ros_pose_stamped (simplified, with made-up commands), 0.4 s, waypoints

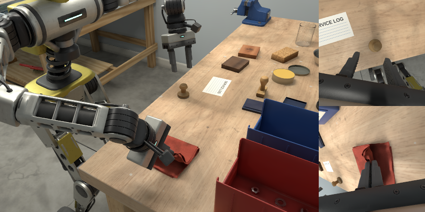R 574 -170 52, 15 58 -80, 0 -81 -58, 3. L 417 183 101, 25 -18 -95, -43 -90 6, 55. Camera 850 -600 569, -46 67 -58, 84 55 -3
right_pose: {position: {x: 0.5741, y: -0.1697, z: 0.0515}, orientation: {x: -0.949, y: 0.021, z: -0.072, w: 0.305}}
right_gripper: {position: 0.0026}
left_pose: {position: {x: 0.4170, y: 0.1827, z: 0.1014}, orientation: {x: 0.964, y: -0.214, z: 0.143, w: 0.060}}
left_gripper: {position: 0.0546}

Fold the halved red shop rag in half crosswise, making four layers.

right_pose: {position: {x: 0.5738, y: -0.1874, z: 0.0268}, orientation: {x: -0.933, y: 0.024, z: -0.072, w: 0.353}}
right_gripper: {position: 0.0042}
left_pose: {position: {x: 0.4170, y: 0.1828, z: 0.1014}, orientation: {x: 0.964, y: -0.214, z: 0.143, w: 0.061}}
